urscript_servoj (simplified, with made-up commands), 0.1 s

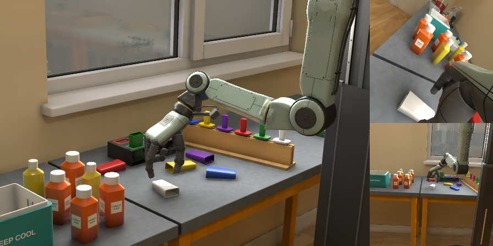R joints 65 -4 104 33 -83 -63, 353 -304 65, 0 0 -100, 100 -2 0, 40, tips 19 15 149, 19 97 150, 8 52 89, -13 48 80. Torso joints 767. Base. Camera 1183 1103 702, -51 -81 -29, -85 53 3
servoj([1.1333, -0.0625, 1.8066, 0.5743, -1.4457, -1.0968])
rq_move(166)
set_thumb([0.019, 0.015, 0.149])
set_index([0.019, 0.097, 0.150])
set_middle([0.008, 0.052, 0.089])
set_ring([-0.013, 0.048, 0.080])
set_torso([0.767])
set_base([0.000, 0.000, 0.0000])

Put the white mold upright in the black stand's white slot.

servoj([1.1157, -0.0919, 1.8230, 0.5695, -1.4243, -1.0911])
rq_move(179)
set_thumb([0.019, 0.020, 0.149])
set_index([0.019, 0.092, 0.150])
set_ring([-0.013, 0.048, 0.079])
set_base([0.000, 0.000, -0.0004])
